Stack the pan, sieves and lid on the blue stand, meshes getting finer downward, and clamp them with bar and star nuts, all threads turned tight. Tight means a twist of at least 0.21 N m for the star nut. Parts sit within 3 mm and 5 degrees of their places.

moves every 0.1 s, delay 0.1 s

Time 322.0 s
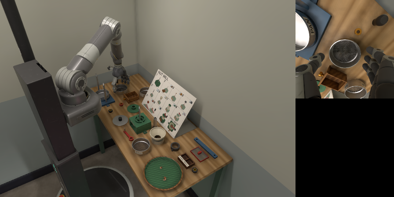C538 R439758624500600500549500587124t500425676i530573678m500573678r470572678e445616558

R500510499t500515500i500488500m500488500r500488500
R501505500t500513500i500488500r500488500
R501502500t500508500i500488500m500488500r500488500
Rt500494500i500501500m500499500r500501500
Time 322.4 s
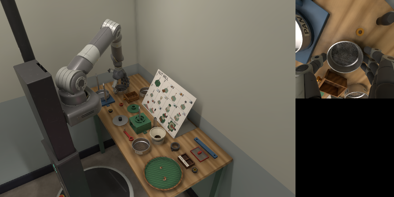C538 R439762624500600500549500587105t500436676i530562678m500564678r470562678e445619559

Rt500499501i500501500m500498500r500501500
R500500500t500506501i500500501m500496500r500500501
Rt500509501i500497500m500495500r500497500
Rt500513500i500492500m500490500r500492500
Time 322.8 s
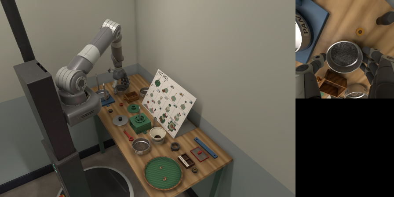C538 R439762624500600500549500587105t500434676i530561679m500563678r470560678e445619559

R500498500i500492500m500488501r500492500
R499490499t500511500m500487501r500493500
R498478498500501500500t500512500i500495500m500486500
R494464495500502500500i500496500m500487500
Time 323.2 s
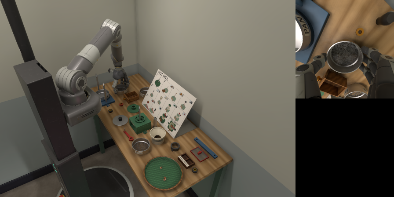C538 R439759624500600500549500587104t500436676i530556678m500562678r470556678e444615557

R488455491500502500500e495464484
R482452487500503500500e492460481
R478454483499503500500e488460480
R475456481499503500500e485462479
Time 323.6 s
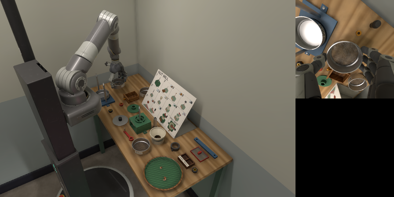C538 R433740619500600501553499585103t500436676i530556678m500562678r470556678e441598549

R473456481499503500500e484463478
R472458480499503500500
R469461479499503501500
R466473477499503501500
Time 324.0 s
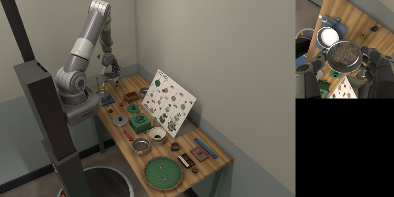C538 R422722610500600501556499583103t500436676i530556678m500562678r470556678e433582539

R465486478499503500500
R470506482499502500500
R477523488
R488539493
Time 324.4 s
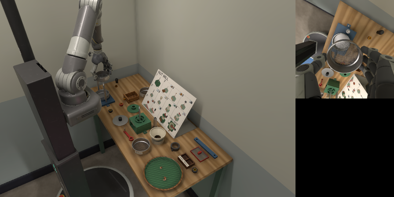C538 R408719601500600500559500581103t500436676i530556678m500562678r470556678e426578538

R495548498
R499546499
R500538500
R500525500501501500500
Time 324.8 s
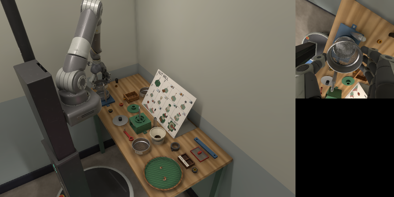C538 R406739600500600499559501581103t500436676i530556678m500562678r470556678e425589549

R500515499
R500507499
R500503500
R500501500
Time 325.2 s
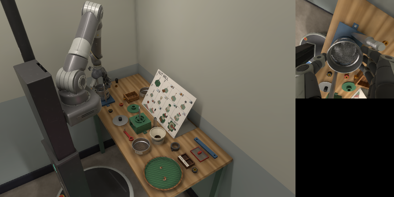C538 R406745600500600500560500580103t500436676i530556678m500562678r470556678e424592551

hold
hold
R500503500e504503501
R500506499
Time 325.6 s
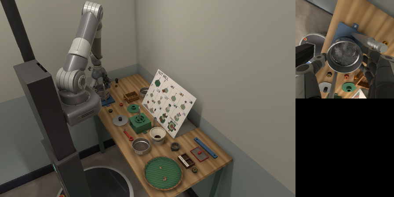C538 R406746600500600500560500580103t500436676i530556678m500562678r470556678e425593552

R501508499
R500509500
R500508500
R500505500
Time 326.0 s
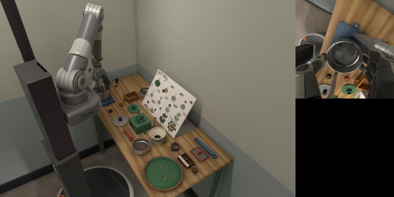C538 R406750600500600500560500580103t500436676i530556678m500562678r470556678e425595554

R500502500
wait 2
Rt500506500i500498500m500494500r500498500
R500499500t500500501i500500501m500500501r500500501
Rt500499500i500502500m500501500r500502500
R500498500t500498500i500503500m500503500r500503500
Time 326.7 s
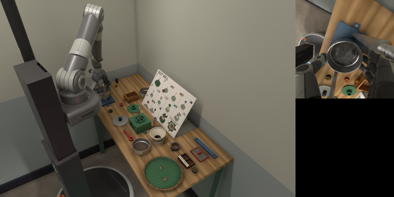C538 R406750600500600500560500580106t500434676i530556679m500563678r470557679e425596554

R500490500t500497500i500504500m500504500r500504500
R501479499t500493500i500511500m500508500r500510500
R505466497t500490500i500514500m500510500r500514500
R510456494t500493499i500512499m500505499r500511499
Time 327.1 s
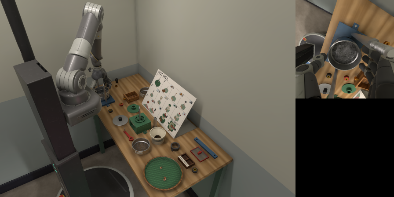C538 R406744600500600500560500580117t500430676i530564679m500570678r470564679e426589549

R518454489499505500500
R526458484499511500500
R535468479500515500500
R542479475500516501500
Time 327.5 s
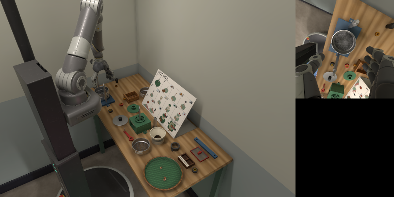C538 R415725595500600501568499573124t500425676i530573678m500573678r470573678e429576534

R545489473499515501500
R546496472499514500500
R545501470499513500500
R543503468499513500500e517496481
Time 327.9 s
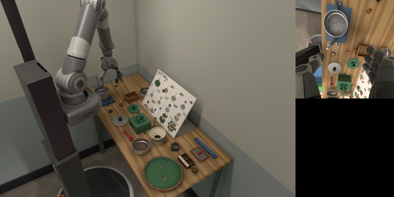C538 R435721583500600500583500556125t500425676i530573678m500573677r470573678e436571523

R543504466500512500500
R542505465500512500500
R539505463499513499500
R536504461499513499500
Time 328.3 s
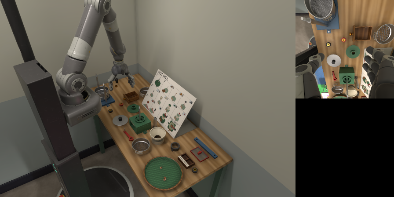C538 R454723568499600500592500539125t500425676i530573678m500573677r470573678e443570515

R534504459500513500500
R532504456500513500500
R529505455500513500500
R525505453499513499500
